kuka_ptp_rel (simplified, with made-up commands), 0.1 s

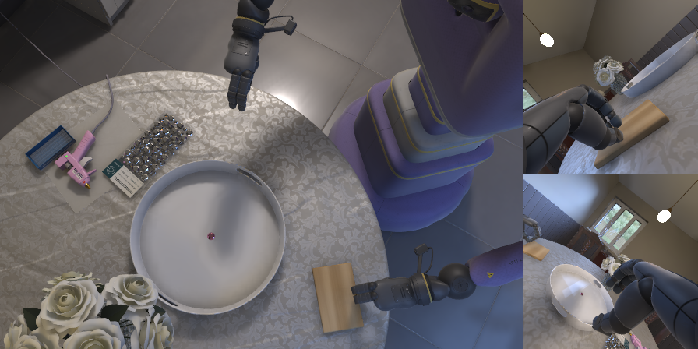R joints 90 16 -117 69 -144 -8 -123, 609 25 202, 24 43 -87, 44 75 49, 50, tips 17 8 106, 26 73 106, 7 73 106. L joints -11 37 3 86 -41 7 78, 462 464 42, 61 -2 -79, -79 2 -61, 0, tips 17 -25 107, 26 -39 101, 7 -39 101. Torso joints 380. Camera 678 461 1057, -7 -29 -95, -97 24 0

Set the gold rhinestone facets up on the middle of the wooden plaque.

R: GRIP(49.2)
L: PTP_REL {A1 0.13, A2 -0.98, A3 0.89, A4 -0.84, A5 -0.08, A6 1.64, A7 -0.96}
L: GRIP(0.1)
L: SET_index({index_x 0.0, index_y -0.9, index_z 0.5})
L: SET_middle({middle_x 0.0, middle_y -1.0, middle_z 0.0})
